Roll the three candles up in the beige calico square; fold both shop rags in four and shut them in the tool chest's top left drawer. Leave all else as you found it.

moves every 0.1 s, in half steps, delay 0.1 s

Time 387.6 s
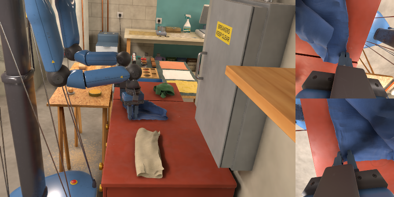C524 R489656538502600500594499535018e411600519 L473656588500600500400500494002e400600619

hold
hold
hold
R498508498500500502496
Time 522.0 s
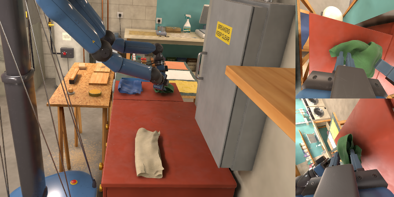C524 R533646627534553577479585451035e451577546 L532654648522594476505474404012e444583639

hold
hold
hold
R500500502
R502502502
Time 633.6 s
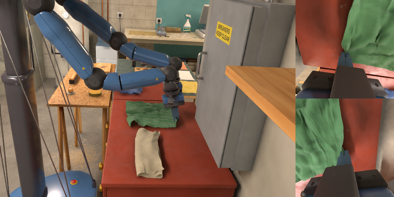C524 R542653533524597502597476505002e449602522 L539657580502600501400502495003e464578602

hold
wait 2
L498508500
hold
hold
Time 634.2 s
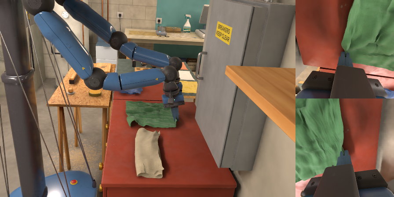C524 R542653533524597502597475505002e449602522 L539657580501600501400502495003e465577601

L498510502
hold
hold
hold
L498508500
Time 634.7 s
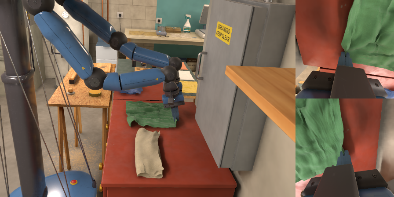C524 R542653533524597502597475505002e449602522 L539657580502600501400502495003e465577602

hold
hold
L498510502
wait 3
L498508500
hold
hold
L498510502
hold
hold
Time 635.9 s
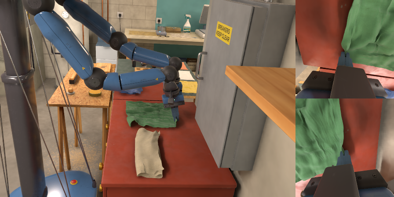C524 R542653533524597502597475505002e449602522 L539657580502600501400502495003e464578602

L498508500
hold
hold
L498510502
hold
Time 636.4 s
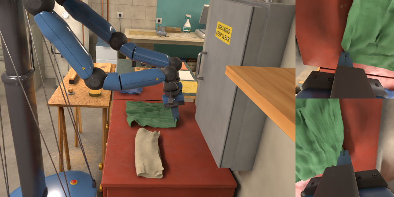C524 R542653533524597502597476505002e449602522 L539657580502600501400502495003e464578601

hold
L498508500
hold
hold
L498510502
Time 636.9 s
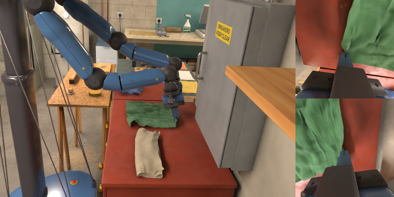C524 R542653533524597502597476505002e449602522 L539657580502600501400502495003e464578601

hold
hold
L500502500
L498504500
L498502502
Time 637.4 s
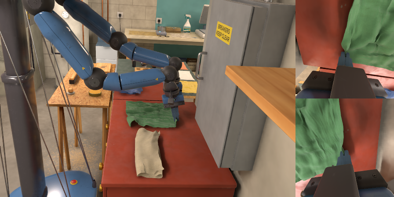C524 R542653533524597502597476505002e449602522 L539656580501600501400502495003e464578602

L498500502
hold
L500500500
hold
hold
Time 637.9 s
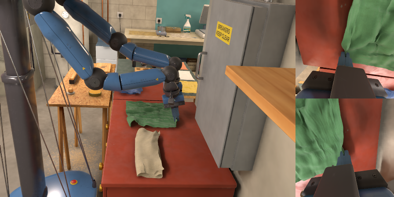C524 R542653533524597502597476505002e449602522 L539656580501600501400501495003e464578602

L500498500
L500496500
L500494500
L500494500
L498496500
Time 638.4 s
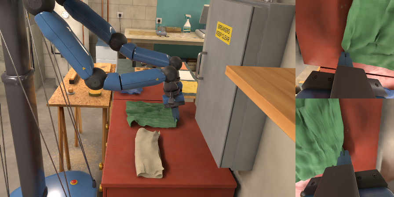C524 R542653533524597502597476505002e449602522 L539656580501600501400501495003e464579602

hold
hold
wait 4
R498496500498500502504 L500494500500500498497
R496492500 L498488500500500494500
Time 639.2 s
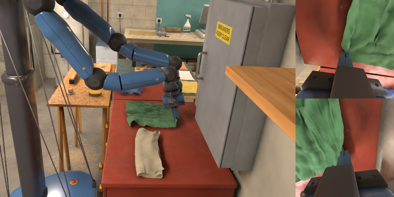C524 R542653533524597502597476505002e449602522 L539655580501600501400501495003e463579602

R494484500500500504500 L494482500499500492500
R490478499500500506500 L492472501501498490504
R488472499499500508500 L490464501501498486500
R486472499499500508500 L486462501501500484500
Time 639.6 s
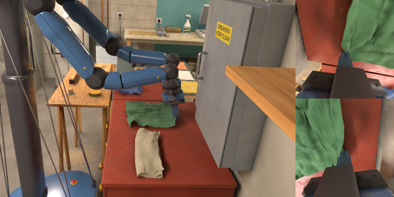C524 R541649533521598501598479506002e450602522 L538650580509600501401509494003e455589603

R484470497 L482464501501500486500
R480468497500502498500 L478466500499500488500
R476468498500502494500 L474466500499500488500
R472468498499500492500 L472468500501500490500
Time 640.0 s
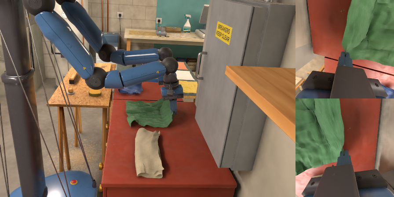C524 R538643533519598501598481505002e449602522 L535643580518598501402518494003e449596604

R472470498501500490500 L472470498501500490500
R472472498501500490500 L472472498501500490500
R470476498501500490500 L468476498501500490500
R466480498501500490500 L466480498501500490500
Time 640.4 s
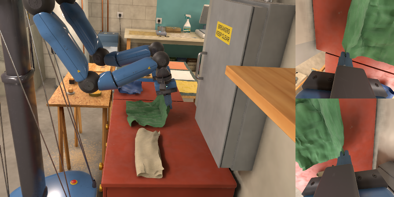C524 R531636532526596501596474505002e442607521 L528636580527596501404527494003e441602605

R464484499499500490500 L464484499501500490500
R462486499499500490500 L462486499501500490500
R462488499501500490500 L460488499499500490500
R462490497501500490500 L462490497499500490500
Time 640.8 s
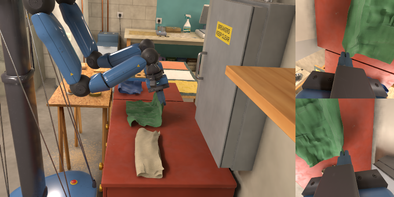C524 R524633532534594501594466505002e432611521 L520632580534594502406534494003e432607607

R462494497501500490500 L462494497501500490500
R462498499499500490500 L462500499501500490500
R464504499499500490500 L462506499501500490500
R464510499501500490500 L462510499501500490500
